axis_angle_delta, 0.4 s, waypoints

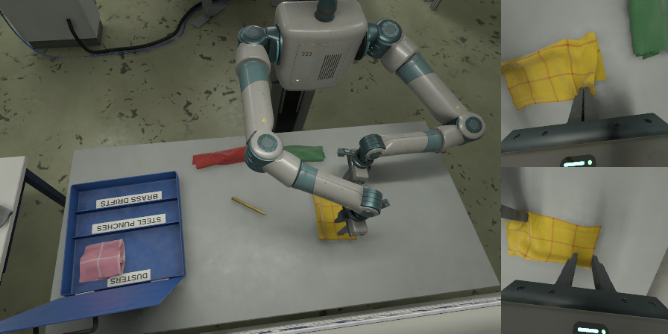R 671 24 959, -1 -2 -100, 100 -1 -1, 35. L 487 101 898, 12 -12 -98, -98 15 -14, 2. Base. Camera 939 -376 2045, -45 8 -89, 12 99 4

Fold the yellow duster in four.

right position: 0.6 5.5 -2.5; rotation: -0.97 -0.04 0.25 3.7; gripper: 3.2
left position: -0.2 0.0 0.0; rotation: -0.18 -0.78 0.60 3.3; gripper: 0.0
base: 0.0 0.0 0.0
